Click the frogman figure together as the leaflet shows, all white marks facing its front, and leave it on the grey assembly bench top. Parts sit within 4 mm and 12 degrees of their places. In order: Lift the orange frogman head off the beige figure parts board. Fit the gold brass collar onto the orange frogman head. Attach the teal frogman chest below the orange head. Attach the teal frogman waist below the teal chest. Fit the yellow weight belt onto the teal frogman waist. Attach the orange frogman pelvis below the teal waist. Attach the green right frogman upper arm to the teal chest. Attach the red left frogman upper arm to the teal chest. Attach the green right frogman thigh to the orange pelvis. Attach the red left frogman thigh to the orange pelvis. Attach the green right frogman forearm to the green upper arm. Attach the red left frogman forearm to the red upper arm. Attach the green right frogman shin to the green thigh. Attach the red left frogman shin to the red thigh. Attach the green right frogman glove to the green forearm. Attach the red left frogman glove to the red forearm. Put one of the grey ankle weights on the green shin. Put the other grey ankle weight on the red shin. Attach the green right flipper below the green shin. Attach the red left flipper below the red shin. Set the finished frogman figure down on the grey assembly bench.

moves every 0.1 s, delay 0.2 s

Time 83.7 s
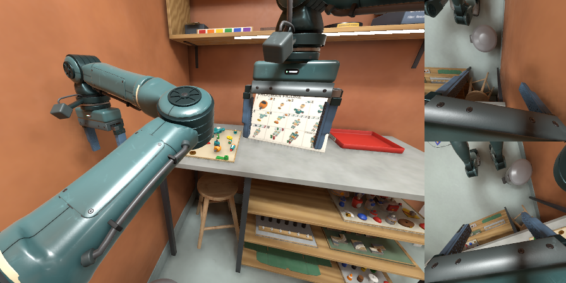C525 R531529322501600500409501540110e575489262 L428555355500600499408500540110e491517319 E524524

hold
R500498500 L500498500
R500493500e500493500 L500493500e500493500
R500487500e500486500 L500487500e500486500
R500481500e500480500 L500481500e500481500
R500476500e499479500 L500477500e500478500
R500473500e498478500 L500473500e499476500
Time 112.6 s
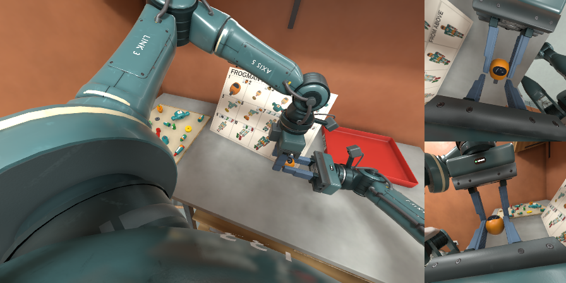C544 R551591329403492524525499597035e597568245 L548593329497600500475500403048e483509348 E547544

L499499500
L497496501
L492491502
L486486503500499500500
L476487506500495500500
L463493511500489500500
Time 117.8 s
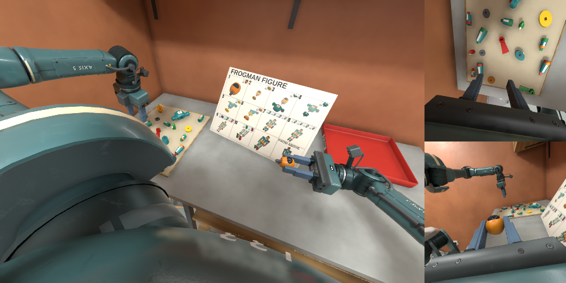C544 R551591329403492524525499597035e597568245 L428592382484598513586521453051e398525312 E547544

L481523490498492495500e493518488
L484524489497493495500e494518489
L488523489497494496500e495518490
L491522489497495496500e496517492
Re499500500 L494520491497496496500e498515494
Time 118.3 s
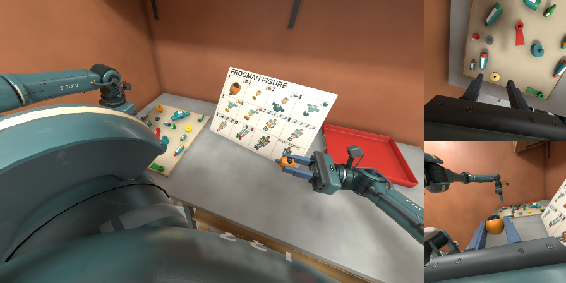C544 R551591329403492524525499597035e597568245 L416604377491599507593511466051e394534305 E547544

L496519492498496496500e499514496
L498517492498497497500e499511496
L499514493498498498500e499511495
L499511495498499498500e500509498
L499507496499499499500e500505499
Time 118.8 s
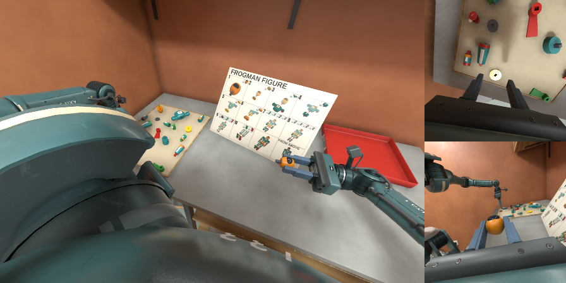C544 R551591329403492524524499597035e596568245 L413615372497600502596503473051e392542302 E547544

L500504498e500504499
Le500501500
L500500500500500499500
hold
L500500500
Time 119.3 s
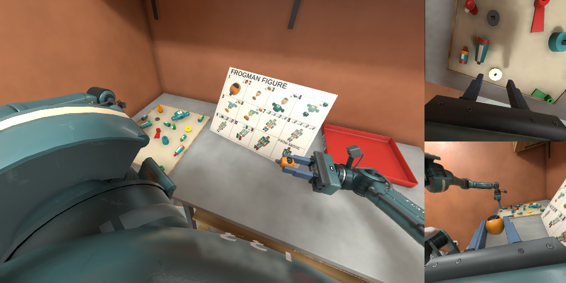C544 R551591329403492524525499597035e596568245 L413619370499600500597501475051e392545301 E547544

hold
L500503499500498500500
L500506499500497500500
L500511499500495500500
L500515499500494500500
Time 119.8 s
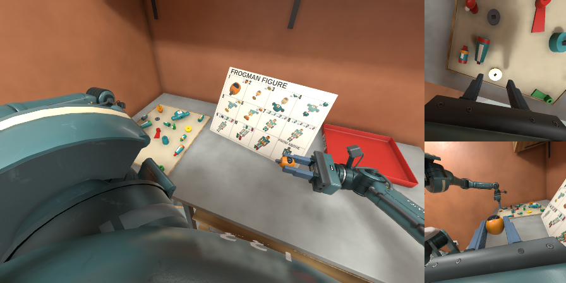C544 R551591329403492524525499597035e597568245 L413619370500600500597500476051e392545301 E547544

L500517499
L500516500
L500512500
L500508500e501504502
Le500503499
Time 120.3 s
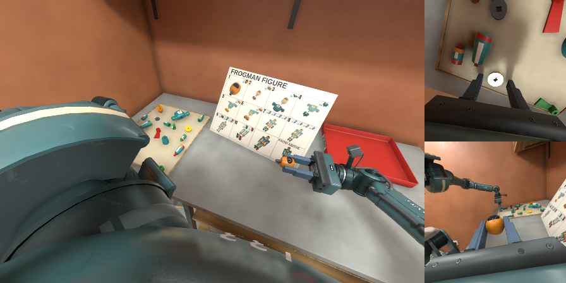C544 R551591329403492524525499597035e597568245 L413628370500600500598500482051e393545303 E547544

L500501500
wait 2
L500500500500500500460
L500500500500500500460
L500500500500500500460
L500500500500500500460
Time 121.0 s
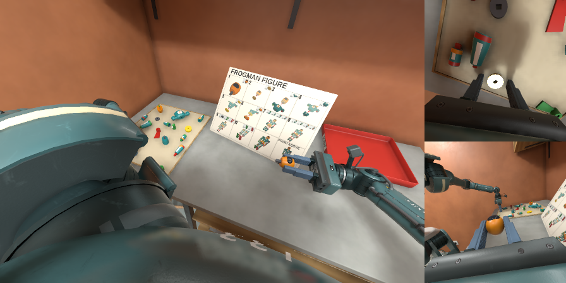C544 R551591329403492524525499597035e597568245 L413629370500600500598500482050e393546303 E547544

hold
hold
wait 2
L500495500
L501488499
L505478498500499499500
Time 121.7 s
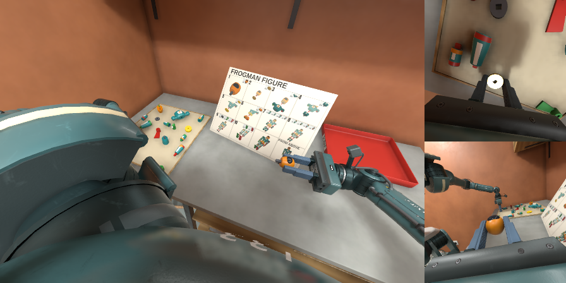C544 R551591329403492524525499597035e597568245 L413629370500600500598500482032e393546303 E547544

L513472496499497496500e497498491
L530473491497495490500e498502493
L547478485494493485500e499507495
L560483482493491481500e500509497
L566485480492490479500e501510499
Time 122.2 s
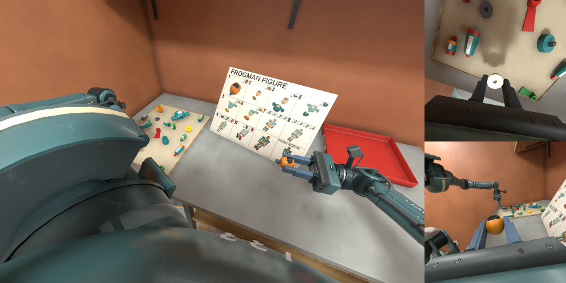C544 R551591329403492524524499597035e597568245 L419618368507600499599493486032e392545299 E547544

L567486479491490479500e502511501
L567486479490490479500e502512501
L567485479489490479500e504512505
L568484479488491479500e504512506
L567484479487492479500e505511509
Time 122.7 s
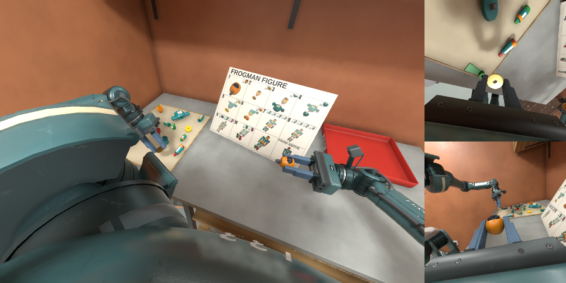C544 R551591329403492524525499597035e597568245 L457609356547588488588454509032e393550299 E547544

L566484480487492479500e506511511
L566484480487492479500e507511513
L567483480486493480500e509511518
L566482480485494480500e511502526
L562483481486495481500e514490534
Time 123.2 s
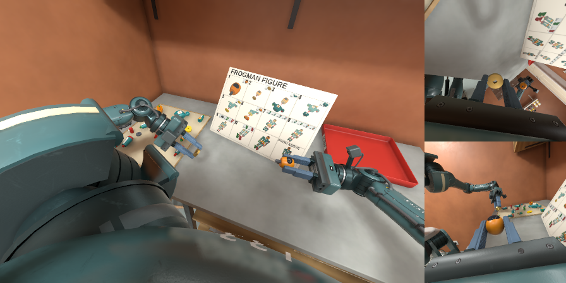C544 R551591329403492524524499597035e596568245 L489601346575563480566431531032e395556304 E547544

L548488485489496485500e514487532
L535492490492497490500e514490527
L528493493493497491500e514488525
L526492493493498492500e519480530
L525494493494498492500e523474533
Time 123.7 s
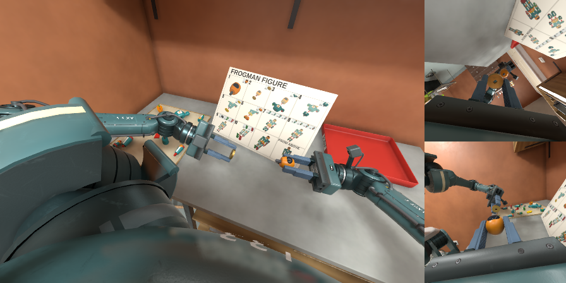C544 R551591329403492524525499597035e597568245 L517593338591533476541425552032e402553320 E547544

L526495492494499493500e528476534
L526495493494499493500
L526495494494499493500
L526496494495498493500
Re500500500 L527501493496498494500e533500522
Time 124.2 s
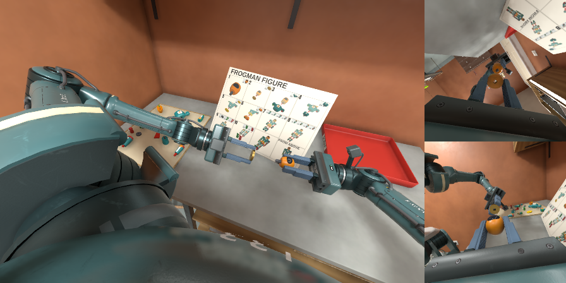C544 R551591329403492524525499597035e597568245 L532590333595515474529427562032e416542337 E547544

L526505494497499496500e529508516
L518506495e520509510
L510504498e511505505
L504502499e503504501
Le500502500
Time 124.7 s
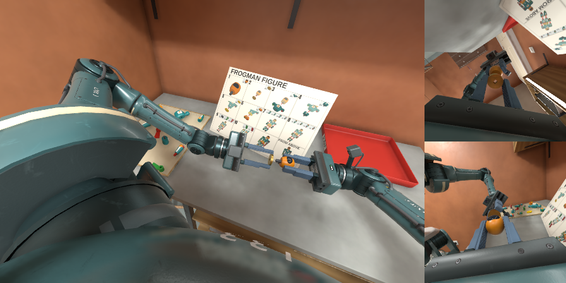C544 R551591329403492524525499597035e596568245 L544591330597507475522429567032e431542347 E547544

hold
hold
hold
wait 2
L501499500500499499500
L502497500
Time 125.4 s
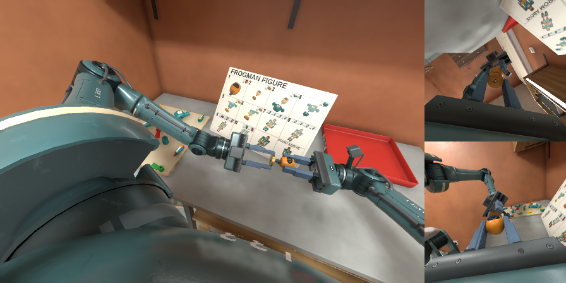C544 R551591329403492524525499597035e597568245 L545591330597507475522429566032e432542348 E547544

L503498499
L503499499e500505499
L504501499
L504501499
L506500499
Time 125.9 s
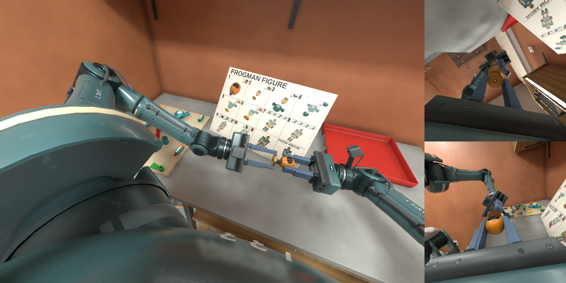C544 R551591329403492524525499597035e597568245 L546591329597506476521429567032e432543348 E547544

L507500498e504506501
L508500498
L509500497
hold
R492499501
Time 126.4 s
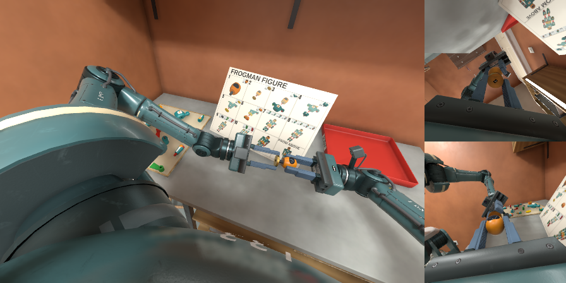C544 R553591329404492525525500597035e597568245 L548591329597506476521428567032e433546348 E547544

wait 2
L503499498
L500498499501501500500
L497498500
L496498500
L496499500
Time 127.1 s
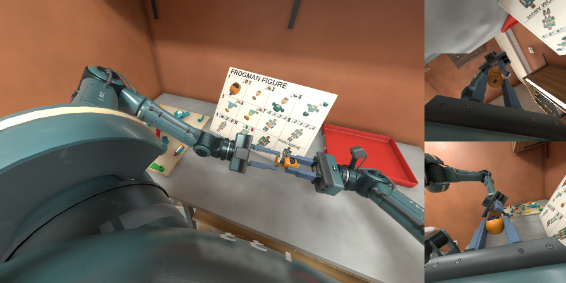C544 R553591329404492525525499597035e597568245 L548591329597507476521428566032e433546348 E547544

L496500501
L496500502
L496500502
L495499501
L495499501
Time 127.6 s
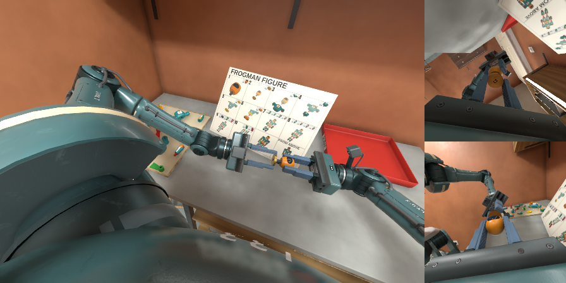C544 R551591329403492524525499597035e596568245 L546591330597507476521428566032e431545347 E547544

hold
hold
hold
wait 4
L502501499
L504501498501501500500
